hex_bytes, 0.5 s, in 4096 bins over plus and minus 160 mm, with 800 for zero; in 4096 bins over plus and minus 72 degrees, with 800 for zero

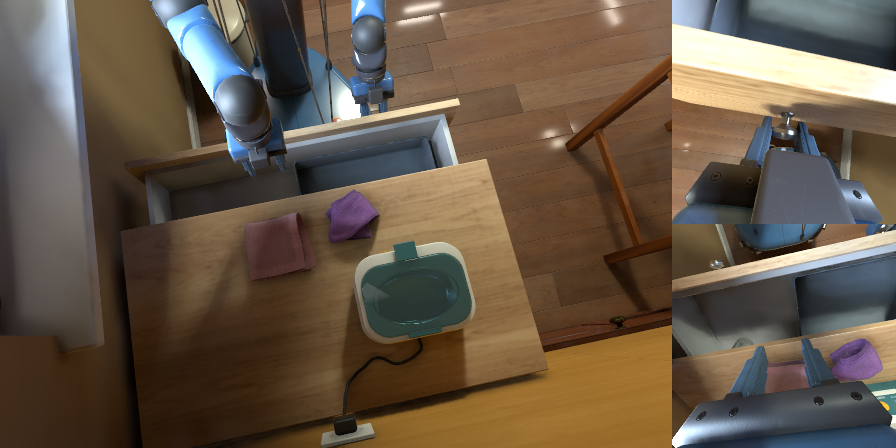R -139 869 324, 3 100 -8, 98 -1 20, 48. L 91 1096 520, 11 84 -53, -98 0 -20, 34. Base. Camera 1151, 0 97 23, 100 0 0

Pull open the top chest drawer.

7F88018018008008007D1509805623800800800FEE7FC7FE800
